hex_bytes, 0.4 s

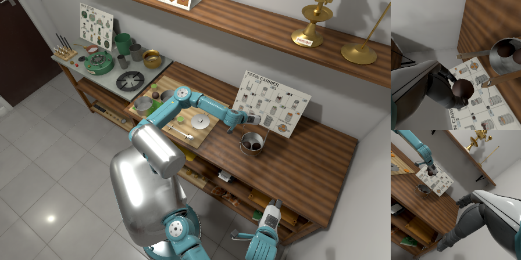R 217 879 208, 15 97 21, 54 -26 80, 96, tips 15 -12 123, 21 106 124, 4 106 125. L 268 1047 781, 18 67 72, -97 0 24, 27, tips 15 -15 125, 15 -71 126, 6 -44 73. Base. Camera 1296, -4 83 56, 100 5 0

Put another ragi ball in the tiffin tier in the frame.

800800800800800800000800800800800800800800800800A966B89B87EE7FD7FBE03800800800800800800800800800800800800
